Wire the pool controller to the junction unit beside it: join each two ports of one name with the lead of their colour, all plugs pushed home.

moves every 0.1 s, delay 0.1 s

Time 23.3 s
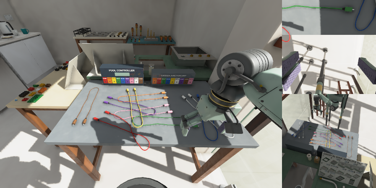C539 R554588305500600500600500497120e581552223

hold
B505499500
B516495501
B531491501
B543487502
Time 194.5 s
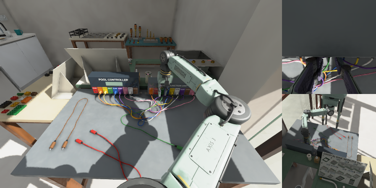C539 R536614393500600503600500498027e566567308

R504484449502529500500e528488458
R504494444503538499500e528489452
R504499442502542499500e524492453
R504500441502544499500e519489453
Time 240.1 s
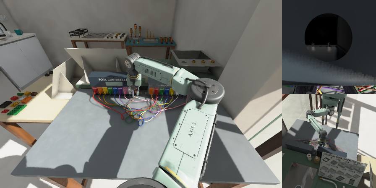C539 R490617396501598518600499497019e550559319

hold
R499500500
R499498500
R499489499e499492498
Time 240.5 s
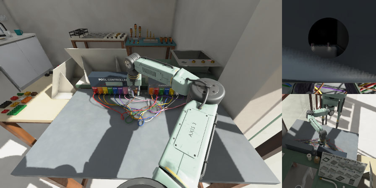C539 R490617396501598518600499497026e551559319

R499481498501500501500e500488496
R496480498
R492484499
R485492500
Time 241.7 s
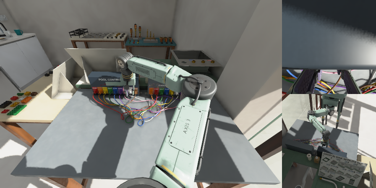C539 R481616396501598519600500497027e546557322

R500501500
R500500500500500500473
hold
hold
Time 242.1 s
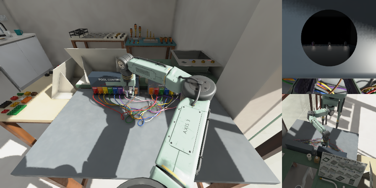C539 R481617396500598519600500497026e546558322

hold
hold
hold
hold
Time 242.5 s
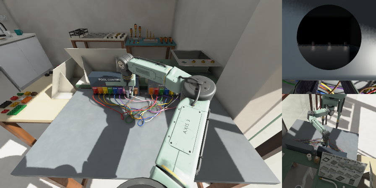C539 R481617396500598519600500497014e546558322

hold
hold
hold
R500499502499499500500
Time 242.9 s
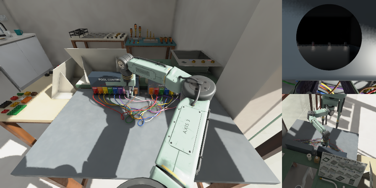C539 R481617396500598519600500497014e546558322

R500499504498499500500
R500499506
R500500508501499500500
R501500508
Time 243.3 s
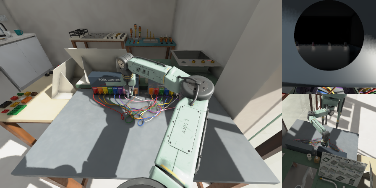C539 R481617397500599517600500497014e545559323

hold
hold
R500500504
R500500501500500500513
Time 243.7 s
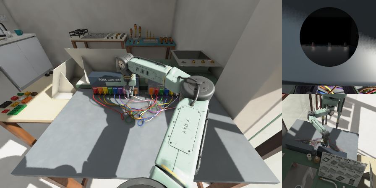C539 R481617397500598517600500498014e545559323

R500500500
hold
hold
R500499499
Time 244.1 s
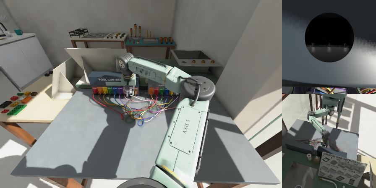C539 R481617397500598518600501498027e545559322

R500492497
R503483493
R519477487499500500500e514486486
R537477483498500500500e525485477
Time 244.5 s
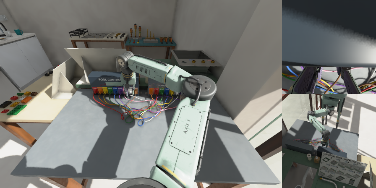C539 R481613395500598517600500498027e546557321

R552484483497500500500e532492473
R558494485495500500500e532500473
R562500490495501500500e529505475
R562501497495501500500e522506480
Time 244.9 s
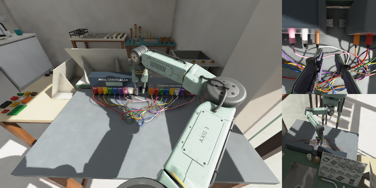C539 R502606388500599513600500498027e559554310

R563502503495500500500e516506485
R561503508495500499500e510506491
R556503509496501499500e506505495
R545502508497501500500e503504498
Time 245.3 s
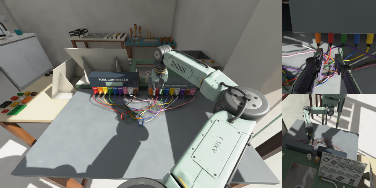C539 R526607388499600507600501498027e566557303

R533501506
R519501504500500499500
R508500502
hold
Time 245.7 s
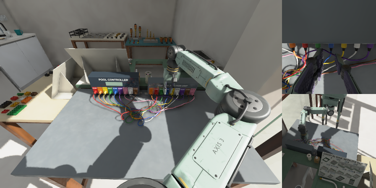C539 R543608391499600503600501497027e568558302

R500500500
hold
R500501500
R500505503
R500510505
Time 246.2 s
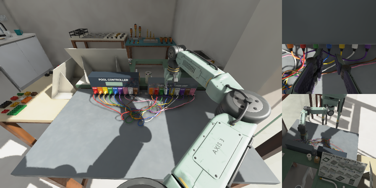C539 R545608391500600504600500497027e568558302

R499515506
R500517506
R500516504
R500513502
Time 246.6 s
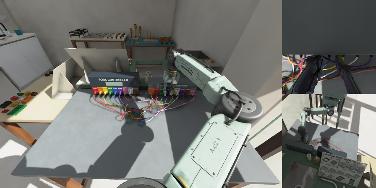C539 R545614394500600504600500497027e567562304

R500509502
R500505501
hold
hold
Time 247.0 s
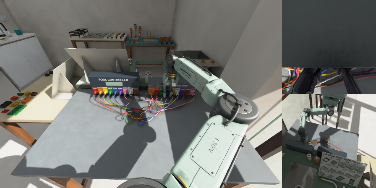C539 R545618394500600504600500497027e567564305

R500500501500500500473
Re499497500
hold
hold
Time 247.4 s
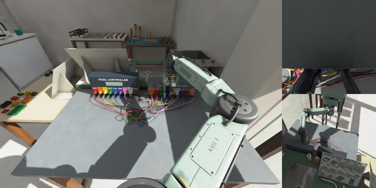C539 R545618394500600503600500497020e567564305

hold
hold
hold
hold
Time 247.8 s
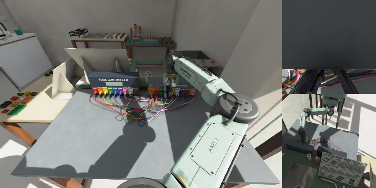C539 R545618394500600504600500497014e567564305

hold
hold
R500499501499500500500
R500499503497500500500
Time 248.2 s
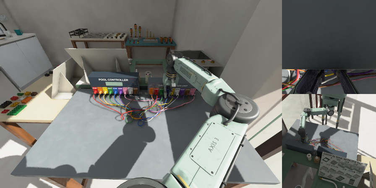C539 R545618394500600503600500497013e567564305

R500499505
R500500507
R500500507502500500500
hold
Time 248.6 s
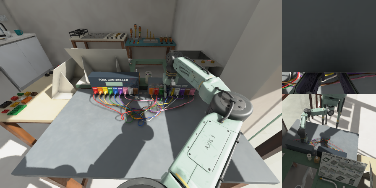C539 R545618395500600499600500497013e565564308

hold
R500500503501500500500
R500500501500500500514
R500500500
hold
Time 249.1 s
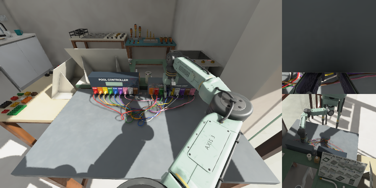C539 R545618395500600499600500497015e565564307

hold
R500499499
R500492496
R500483490
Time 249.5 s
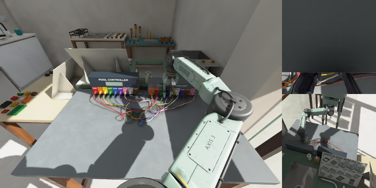C539 R545618395500600499600500497027e565564307

R499474475503500500500e515482476
R499471460505500500540e525479458
R499472447507500500540e530482445
R499479441507500500540e530488438
